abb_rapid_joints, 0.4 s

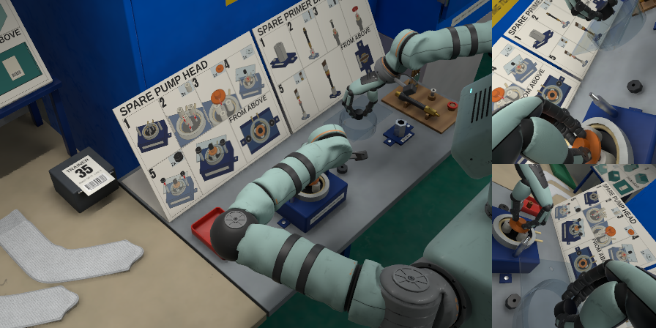R joints 95 84 -77 117 109 -59 34, 496 -198 163, 0 0 -100, 77 64 0, 14, tips 12 25 104, 20 51 105, 5 52 105. L joints 92 43 -72 114 83 -90 97, 477 -10 107, 0 0 -100, -91 42 0, 10, tips 12 -27 104, 20 -49 105, 5 -52 105. Torso joints 228. Base. Camera -151 780 1160, 51 -48 -71, -70 -71 -3
T_ROB_R: MoveAbsJ [95.1,83.8,-77.2,116.8,108.9,-58.7,33.6], vmax, fine, tool0;
T_ROB_R: g_MoveTo 14.2;
T_ROB_R: Set_thumb [12.1,24.7,104.0];
T_ROB_R: Set_index [19.8,51.0,105.1];
T_ROB_R: Set_middle [5.2,51.9,105.2];
T_ROB_L: MoveAbsJ [92.1,42.7,-71.7,114.0,83.2,-89.7,96.5], vmax, fine, tool0;
T_ROB_L: g_MoveTo 10.4;
T_ROB_L: Set_thumb [12.4,-27.3,104.0];
T_ROB_L: Set_index [19.5,-49.0,104.7];
T_ROB_L: Set_middle [4.5,-51.8,104.9];
Set_torso [228.0];
Set_base [0.0,0.0,0.0];

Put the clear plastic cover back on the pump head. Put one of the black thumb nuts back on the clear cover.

T_ROB_R: MoveAbsJ [95.0,83.7,-77.2,116.7,108.9,-58.7,33.6], vmax, fine, tool0;
T_ROB_R: g_MoveTo 0.1;
T_ROB_R: Set_thumb [14.1,40.7,99.0];
T_ROB_R: Set_index [18.2,42.2,102.2];
T_ROB_R: Set_middle [4.9,44.8,102.2];
T_ROB_L: MoveAbsJ [92.2,42.7,-71.7,113.9,83.4,-89.7,96.4], vmax, fine, tool0;
T_ROB_L: g_MoveTo 19.1;
T_ROB_L: Set_thumb [12.3,-21.6,104.2];
T_ROB_L: Set_index [19.6,-54.7,104.7];
T_ROB_L: Set_middle [4.6,-57.1,105.0];
